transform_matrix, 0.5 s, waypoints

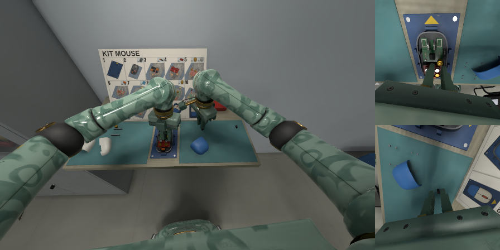R 519 -108 51, 0 0 -100, 91 40 0, 16. L 469 48 44, -16 6 -99, -32 -95 0, 16. Base. Head -6 51. Camera 166 -8 486, 63 -7 -77, -11 -99 0
right matrix: -0.404 0.915 0.000 0.519 0.915 0.404 0.001 -0.108 0.001 0.001 -1.000 0.051; gripper: 0.016
left matrix: 0.934 -0.319 -0.162 0.469 -0.314 -0.948 0.056 0.048 -0.171 -0.001 -0.985 0.044; gripper: 0.016
base: 0.000 0.000 0.000
head: -0.106 0.885

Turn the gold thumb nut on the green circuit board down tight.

right matrix: -0.404 0.915 0.000 0.519 0.915 0.404 0.002 -0.108 0.001 0.001 -1.000 0.051
left matrix: 0.934 -0.320 -0.162 0.495 -0.315 -0.948 0.056 0.040 -0.172 -0.001 -0.985 0.039
